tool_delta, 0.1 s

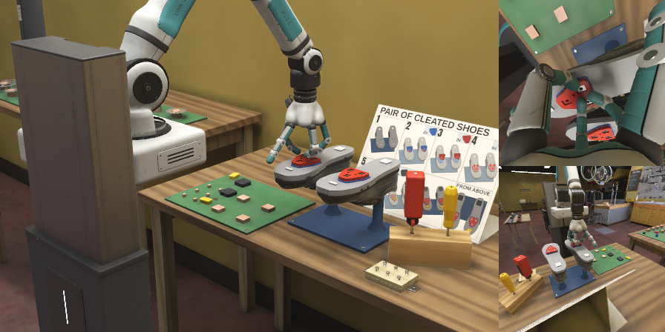R 135 614 1728, 0 100 0, 84 0 -55, 21, tips 0 -19 133, 112 -36 130, 11 15 132, -11 15 133, -112 -36 129. Base. Camera 809, -1 35 94, 100 2 0

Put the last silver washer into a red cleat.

R494486488500500497501t500500500i500500500m500500500r500500500l500500500
